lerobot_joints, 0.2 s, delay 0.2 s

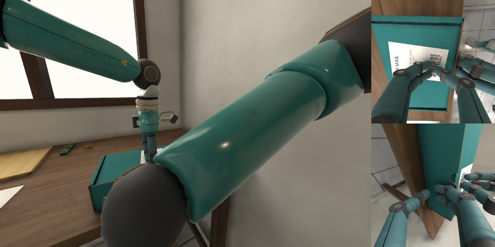R joints 90 21 -104 106 -161 82 -68, 480 45 41, 79 10 -60, 58 19 80, 10, tips 0 -15 146, 12 10 145, -12 14 147. L joints 98 35 -92 73 -83 73 -105, 542 72 90, 3 1 -100, -95 -31 -3, 3, tips 0 11 145, 12 -10 147, -12 -10 146. Torso joints 477. Base. Head -4 14. Camera 201 -7 281, 97 -7 -24, -7 -100 0
{"right_j1.pos": 90.3, "right_j2.pos": 21.2, "right_j3.pos": -104.1, "right_j4.pos": 105.8, "right_j5.pos": -160.7, "right_j6.pos": 82.1, "right_j7.pos": -67.6, "right_grip.pos": 8, "right_thumb_x.pos": 0.0, "right_thumb_y.pos": -14.9, "right_thumb_z.pos": 145.8, "right_index_x.pos": 11.5, "right_index_y.pos": 10.1, "right_index_z.pos": 145.4, "right_middle_x.pos": -11.5, "right_middle_y.pos": 13.6, "right_middle_z.pos": 146.7, "left_j1.pos": 98.4, "left_j2.pos": 35.4, "left_j3.pos": -91.7, "left_j4.pos": 73.4, "left_j5.pos": -82.9, "left_j6.pos": 73.3, "left_j7.pos": -105.1, "left_grip.pos": 3, "left_thumb_x.pos": 0.0, "left_thumb_y.pos": 11.0, "left_thumb_z.pos": 145.4, "left_index_x.pos": 11.5, "left_index_y.pos": -9.7, "left_index_z.pos": 146.7, "left_middle_x.pos": -11.5, "left_middle_y.pos": -9.6, "left_middle_z.pos": 146.3, "t1.pos": 477.2, "forward.pos": 0.0, "left.pos": 0.0, "turn_left.pos": 0.0, "pan.pos": -3.9, "tilt.pos": 14.0}

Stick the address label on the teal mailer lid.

{"right_j1.pos": 90.4, "right_j2.pos": 21.1, "right_j3.pos": -104.1, "right_j4.pos": 104.8, "right_j5.pos": -160.9, "right_j6.pos": 81.5, "right_j7.pos": -67.9, "right_grip.pos": 13, "right_thumb_x.pos": 0.0, "right_thumb_y.pos": -14.8, "right_thumb_z.pos": 145.9, "right_index_x.pos": 11.5, "right_index_y.pos": 22.8, "right_index_z.pos": 148.8, "right_middle_x.pos": -11.5, "right_middle_y.pos": 13.9, "right_middle_z.pos": 146.8, "left_j1.pos": 98.1, "left_j2.pos": 35.9, "left_j3.pos": -92.1, "left_j4.pos": 75.7, "left_j5.pos": -83.3, "left_j6.pos": 72.9, "left_j7.pos": -103.4, "left_grip.pos": 5, "left_thumb_x.pos": 0.0, "left_thumb_y.pos": 14.5, "left_thumb_z.pos": 147.2, "left_index_x.pos": 11.5, "left_index_y.pos": -9.7, "left_index_z.pos": 146.9, "left_middle_x.pos": -11.5, "left_middle_y.pos": -9.5, "left_middle_z.pos": 146.6, "t1.pos": 477.0, "forward.pos": 0.0, "left.pos": 0.1, "turn_left.pos": 0.0, "pan.pos": -3.9, "tilt.pos": 14.0}
